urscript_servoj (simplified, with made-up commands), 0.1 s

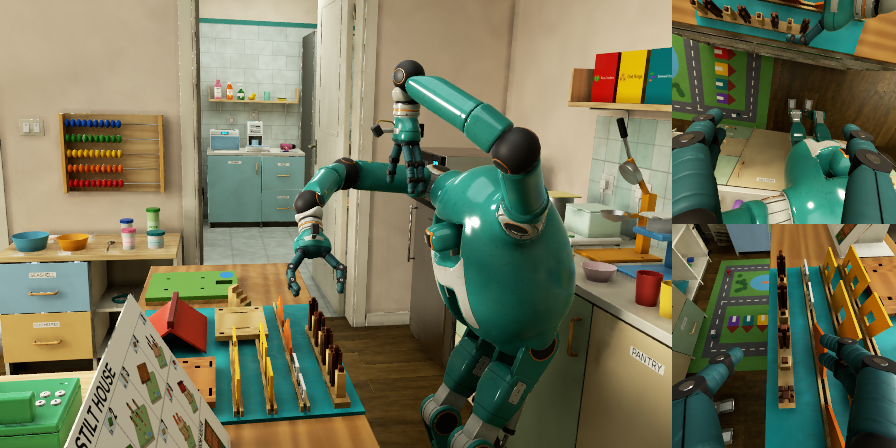R joints 115 24 -90 62 -50 40 -128, 573 203 138, 8 71 -70, 99 -11 1, 85, tips 0 -55 146, 12 47 147, -12 47 147. L joints 136 77 -70 101 -53 115 -27, 380 221 383, 0 0 -100, 0 -100 0, 126, tips 0 75 145, 12 -74 147, -12 -74 147. Torso joints 442. Base. Camera 938 1483 578, -30 -93 -21, -95 30 3
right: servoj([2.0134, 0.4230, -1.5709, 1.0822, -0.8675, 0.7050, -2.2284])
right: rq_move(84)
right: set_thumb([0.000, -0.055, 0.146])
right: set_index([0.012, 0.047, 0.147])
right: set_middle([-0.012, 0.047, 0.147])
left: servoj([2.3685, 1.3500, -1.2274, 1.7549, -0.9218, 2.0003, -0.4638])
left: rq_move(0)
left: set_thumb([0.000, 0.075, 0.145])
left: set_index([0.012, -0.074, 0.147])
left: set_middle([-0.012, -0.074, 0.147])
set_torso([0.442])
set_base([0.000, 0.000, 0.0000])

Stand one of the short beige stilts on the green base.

right: servoj([1.9660, 0.4125, -1.5827, 1.0959, -0.8971, 0.6507, -2.2417])
right: rq_move(120)
right: set_thumb([0.000, -0.047, 0.146])
right: set_index([0.012, 0.035, 0.147])
right: set_middle([-0.012, 0.035, 0.147])
